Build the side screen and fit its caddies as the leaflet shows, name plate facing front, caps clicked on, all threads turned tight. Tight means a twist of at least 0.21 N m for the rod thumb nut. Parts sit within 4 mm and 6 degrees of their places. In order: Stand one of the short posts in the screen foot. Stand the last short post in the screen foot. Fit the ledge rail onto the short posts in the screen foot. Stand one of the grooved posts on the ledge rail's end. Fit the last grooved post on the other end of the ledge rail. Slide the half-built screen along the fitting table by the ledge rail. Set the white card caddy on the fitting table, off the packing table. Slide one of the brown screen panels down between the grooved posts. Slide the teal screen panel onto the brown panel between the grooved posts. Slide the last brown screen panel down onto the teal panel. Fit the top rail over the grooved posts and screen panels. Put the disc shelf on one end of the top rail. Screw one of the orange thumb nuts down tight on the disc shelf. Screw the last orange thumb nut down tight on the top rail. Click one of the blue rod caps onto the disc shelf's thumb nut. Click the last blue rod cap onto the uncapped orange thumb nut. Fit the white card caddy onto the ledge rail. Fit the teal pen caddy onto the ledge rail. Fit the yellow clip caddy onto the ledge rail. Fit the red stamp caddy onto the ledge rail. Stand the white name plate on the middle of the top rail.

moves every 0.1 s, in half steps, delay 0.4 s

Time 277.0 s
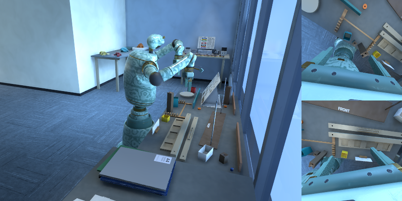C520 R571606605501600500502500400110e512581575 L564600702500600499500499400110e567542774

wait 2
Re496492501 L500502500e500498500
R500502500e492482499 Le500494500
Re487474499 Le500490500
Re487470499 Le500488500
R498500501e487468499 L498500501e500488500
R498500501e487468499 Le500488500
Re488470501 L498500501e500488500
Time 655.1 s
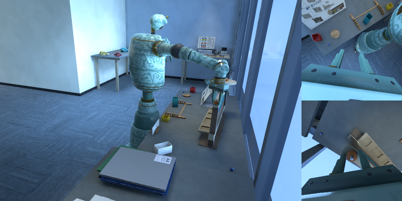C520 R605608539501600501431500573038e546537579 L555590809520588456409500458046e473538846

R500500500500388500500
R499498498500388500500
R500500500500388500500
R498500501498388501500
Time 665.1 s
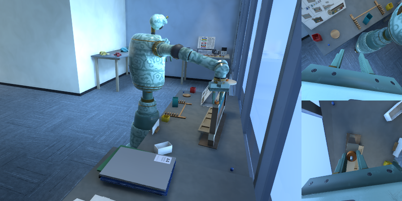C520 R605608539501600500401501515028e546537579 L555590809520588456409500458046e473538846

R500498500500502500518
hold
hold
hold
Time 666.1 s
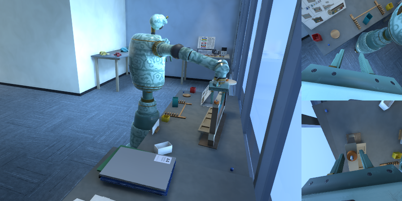C520 R605608539501600501406501533046e546537579 L555590809520588456409500458046e473538846

R498444511499492498500 L524578532516516501500
R499450518497484500500 L526592538518520501497
R497464527497476500500e476474498 L530598540520522503500
R499480536497468500500 L531600542521522502500
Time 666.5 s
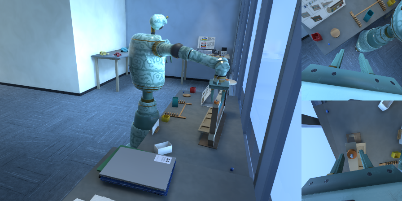C520 R604603539501600500405501533046e545534579 L557596811517590459407501463046e478541847

R498492541496464501500 L531598542523522501500
R496498542494462502500 L530598540523522501500
R497498544494462499500 L532598541521522502500
R497498544494462499500 L531600542521522502500
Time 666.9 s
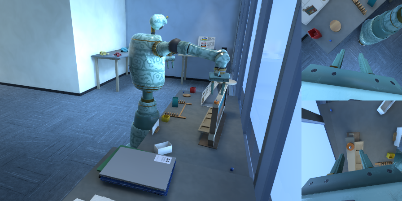C520 R604593544502600498402502519046e540527578 L563616819510594469403502477043e489551848

R496500545496462501500 L531598542523522501500
R496500545496462501500 L531594542523522501500
R496498542496462501500 L529582536518518501500e549542476
R497498544496462498500 L521570529516516501500
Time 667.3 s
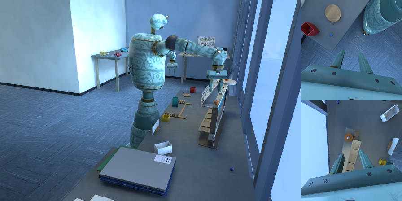C520 R604593552502600494400502495046e536523578 L569634827505598480400503492043e497560847

R497498544496462498500 L517548523513512501500
R499498546496462498500 L511530515509506499500
R497498544496462498500 L505512506506502498500
R499498546496462495500 L501502502
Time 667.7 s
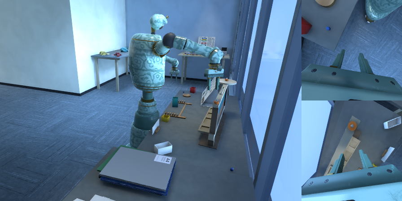C520 R603593562505599491407501464046e531520579 L576656836500600494400501509043e510573841

R499498546496462495500e480506497
R499498546496462495500e483506497 L500500500
R499498546498462497500
R499498546498464497500
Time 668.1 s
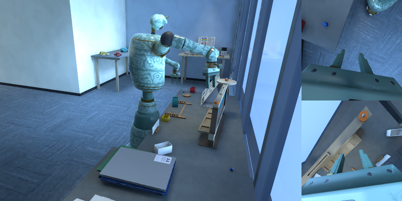C520 R603592570509599489418501442046e528518579 L578662838500600500401500513043e512575839

R500498547496462495500
R499500543496464495500
R497500527499478498500
hold
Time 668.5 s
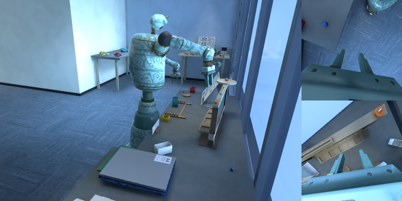C520 R602592580516598489438501422046e525519579 L578662839500600500401500513043e512575839

hold
R500498500502500499500
hold
hold
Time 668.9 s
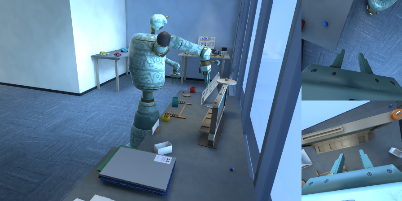C520 R602592588521597491458501409046e523519579 L578662839500600500401500513043e512575839

R499500518499484498500
R498500538498470497500
R498498548498462494500
R498498548500462493500e488512497
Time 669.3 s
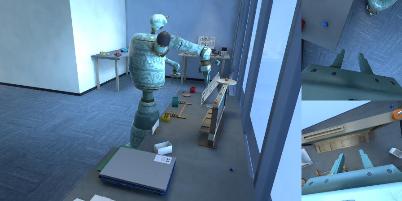C520 R602592589521597492458501409046e523519579 L578662839500600500401500513043e512575839

R497498547501462494500e489516495
R500498547501462494500
R498498548501462494500
R497498550501462494500
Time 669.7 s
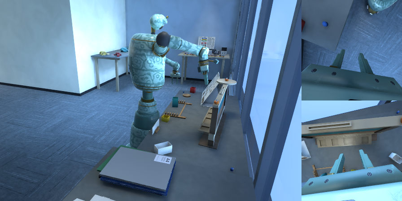C520 R602592595524597495475501403046e522519579 L578662839500600500401500513043e512575839

R497498550502462493500
R498498548502462493500
R498498548501462494500
R497498550501462494500
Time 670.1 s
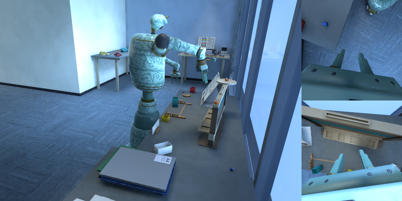C520 R601592606530595503507501400046e520522578 L578662839500600500401500513043e512575839

R497498550502462493500
R495498548504462495500
R494498549505462496500e512520496
R495498551505462496500
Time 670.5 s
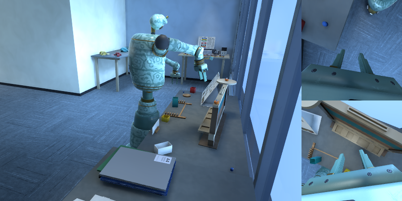C520 R601591616532594511531501405046e521524578 L578662839500600500401500513043e512575839

R497498550506462495500
R495498551506462495500
R494498549505462496500
R494498549505462496500
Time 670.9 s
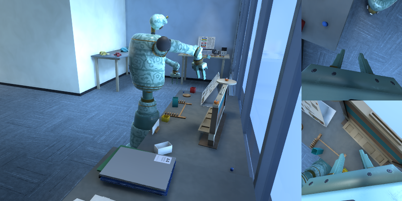C520 R600591627530592523559501419046e524528577 L578662838500600500401500513043e512575839

R494498549506462495500
R494498546506462495500
R494498542505466496500
R493498535503472498500
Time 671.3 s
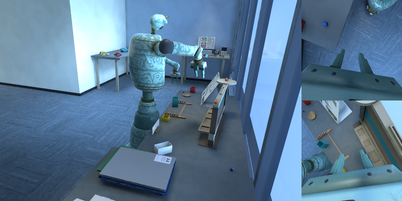C520 R599591638525590535579501439046e529531576 L578662839500600500401500513043e512575839

R496498525503482498500
R499498516502488499500
R498500507
hold
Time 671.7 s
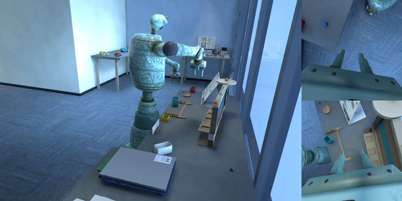C520 R598590647517588543592500462046e535534576 L578662839500600500401500513043e512575839

hold
hold
B500500495
B500500480
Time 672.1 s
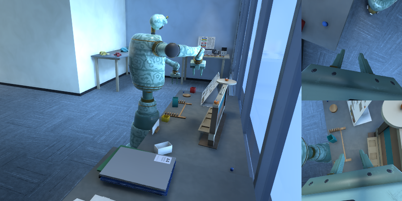C520 R597590650515588545595500469046e536535577 L578662839500600500401500513043e512575839

B501499463
B501499450
B501499446
B501500452
B501500468
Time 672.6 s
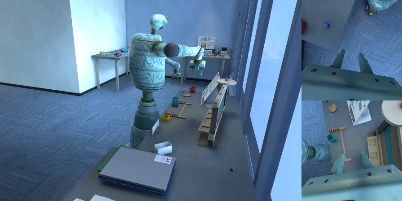C520 R595590647516588545594500465046e529535575 L583662835500600500401500517043e520575838

hold
hold
hold
hold
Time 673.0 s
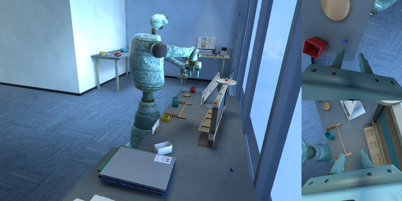C520 R585590633523588542588500452046e511535571 L600661822500600500405500531043e537575834

L502510499
L504522499
L508540497499502498500
L510552497
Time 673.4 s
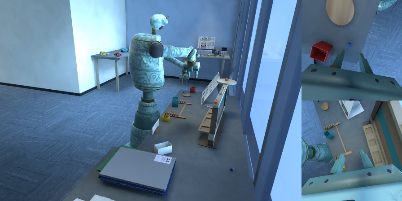C520 R585590632523588542587500451046e511535571 L602662821500600500405500532043e538575833

L508554497
L503550498499500498500
L500544500
L501536502
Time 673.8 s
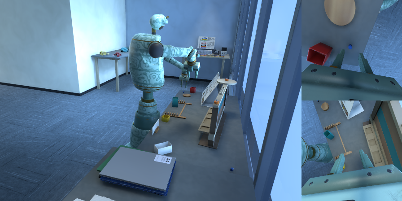C520 R585590632523588542587500451046e511535571 L603668820501600500405501533043e539578831

L500526500
L500518500
hold
hold
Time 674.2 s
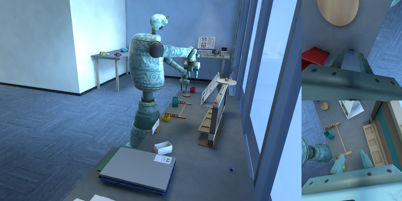C520 R585590632523588542587500451046e511535571 L604678820501600499405501533043e542584825

hold
hold
L500500500500500500460
L500500500500500500460
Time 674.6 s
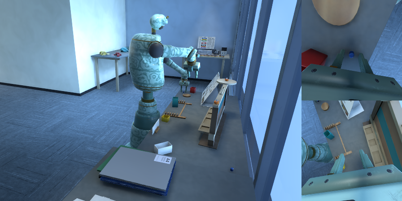C520 R585590632523588542587500451046e511535571 L604682820501600499405502533043e543587823

L499500498500500500475
hold
L500498500
hold
hold
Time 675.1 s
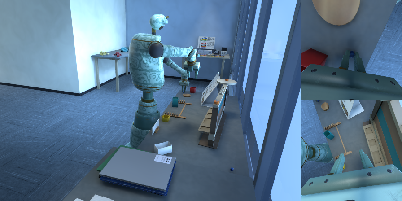C520 R585590632523588542587500451046e511535571 L604682820501600499405501532015e543587823

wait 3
L500492500
L500482500
L500464500
L503448500500498500500
L510428497500494500500
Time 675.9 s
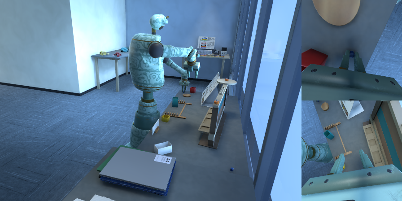C520 R585590632523588542587500451046e511535571 L604681820501600499405501533015e543587823

L518414494500488500500
L529404492500484500500
L536398488498480501500
L541394488500476503500
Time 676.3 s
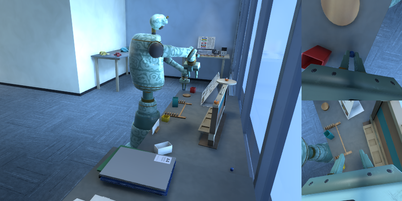C520 R585590632523588542587500451046e511535571 L605670820502600500405502531015e541581828

L543392488501474502500
L544390485501474502500e533454498
L545390484501474502500
L545392484500474500500
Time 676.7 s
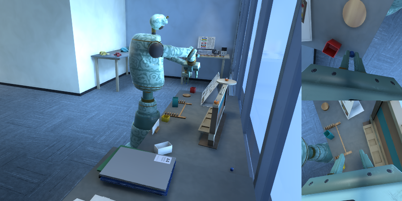C520 R585590632523588542587500451046e511535571 L611652818502600499402502519015e542575831

L544394485500474500500
L543392488501474502500
L545392487501476502500
L544392485500476500500
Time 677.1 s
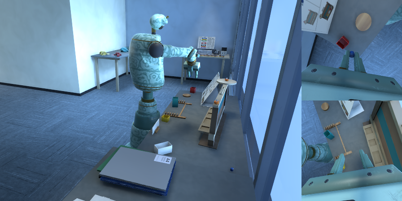C520 R585590632523588542587500451046e511535571 L621626815501600500400501498015e550564831

L542394486500476500500
L536404488500478500500
L532420489501480502500
L522444493501486502500
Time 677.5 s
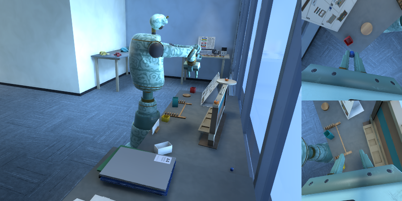C520 R585590632523588542587500451046e511535571 L630603812501600500402501480015e559554826

L514464495500492500500
L506484498
hold
L500500500502500499500
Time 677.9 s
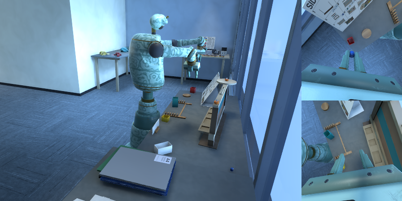C520 R585590632523588542587500451046e511535571 L636587810500600500406500467015e565546821

hold
hold
B500500499
B500499494
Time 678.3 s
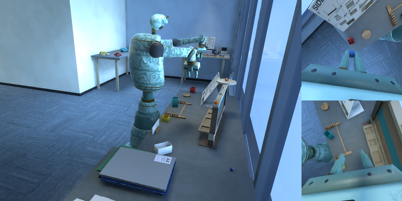C520 R585590632523588542587500451046e511535571 L637584809500600500406500465015e567543818

B500498484
L499498498 B500497473
B500496462
B500495451
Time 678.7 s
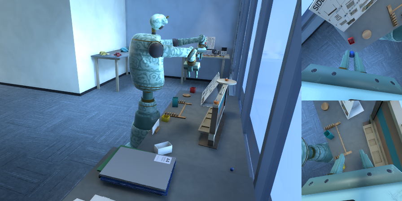C520 R584590632523588541587500451046e510535571 L638584808500600500406500465015e568543818

B501493442
B501492435
B500492428
B500492423
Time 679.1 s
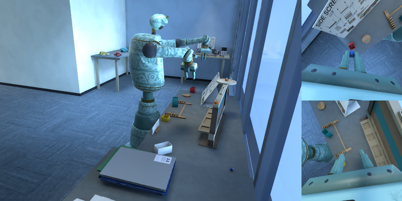C520 R576590621528588539581500442046e495535569 L648584791500600500403500475015e579543808

B500491420
B500490419
B500491420
B500491422
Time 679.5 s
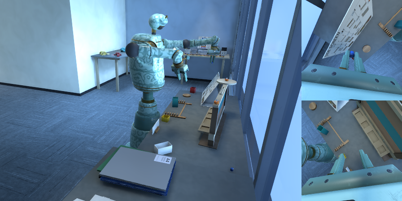C520 R556590603535588532568500426046e467535569 L662584755500600500400500496015e598543786

B500491426
B500492432
B500493440
B500494448
